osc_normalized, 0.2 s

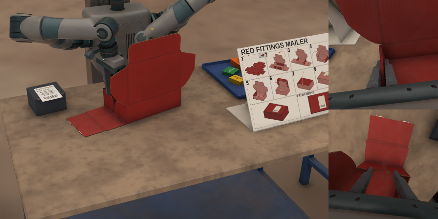R 619 -195 88, -2 8 -100, -97 -26 0, 64. L 602 51 40, 78 18 -59, 24 -97 1, 11. Base. Camera 2156 -630 917, -81 33 -49, 38 93 1

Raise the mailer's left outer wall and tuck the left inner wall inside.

[0.000, 0.000, 0.000, 0.000, 0.000, 0.000, -0.04, -0.001, 0.003, -0.039, 0.000, 0.000, 0.000, 0.87, 0.000, 0.000, 0.000]
